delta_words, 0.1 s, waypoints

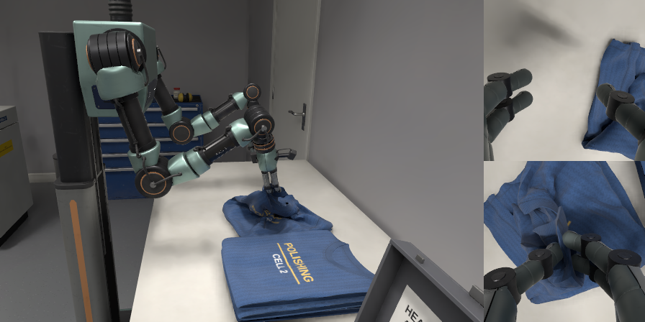R 107 397 985, 25 92 30, -13 34 -93, 0, tips 0 -9 146, 12 6 148, -12 12 145. L 82 391 1359, 17 98 -13, 57 -21 -80, 60, tips 0 39 146, 12 -38 147, -12 -38 146. Base. Camera 559, 1 31 95, 100 -2 0

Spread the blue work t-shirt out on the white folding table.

R up 1 close 1t500529481i500473485m500481492 L down 1 close 1t500500500i500500500m500499500 B500500500
